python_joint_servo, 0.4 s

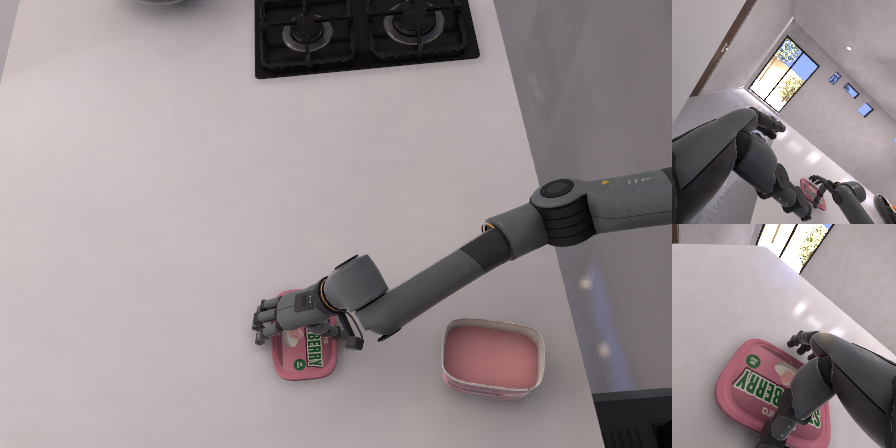R joints 55 25 -42 53 30 -57 41, 786 -182 8, 2 2 -100, 100 -9 2, 96, tips 17 -30 113, 31 122 113, 6 123 114, -20 123 111. L joints -22 32 28 137 -101 44 -125, 451 223 274, 47 -86 -19, -88 -47 -3, 96, tips 17 13 122, 29 -106 124, 6 -107 125, -18 -107 121. Torso joints 717. Camera 671 247 1166, 3 -49 -87, -100 6 -7
right.servo_j([0.964, 0.428, -0.730, 0.929, 0.520, -0.993, 0.712])
right.gripper.move(0.096)
right.move_thumb(0.017, -0.030, 0.113)
right.move_index(0.031, 0.122, 0.113)
right.move_middle(0.006, 0.123, 0.114)
right.move_ring(-0.020, 0.123, 0.111)
left.servo_j([-0.382, 0.561, 0.487, 2.390, -1.770, 0.767, -2.188])
left.gripper.move(0.096)
left.move_thumb(0.017, 0.013, 0.122)
left.move_index(0.029, -0.106, 0.124)
left.move_middle(0.006, -0.107, 0.125)
left.move_ring(-0.018, -0.107, 0.121)
torso.move(0.717)

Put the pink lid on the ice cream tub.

right.servo_j([0.966, 0.411, -0.739, 0.886, 0.519, -0.961, 0.708])
right.move_ring(-0.019, 0.123, 0.111)
left.servo_j([-0.378, 0.563, 0.484, 2.387, -1.773, 0.767, -2.185])
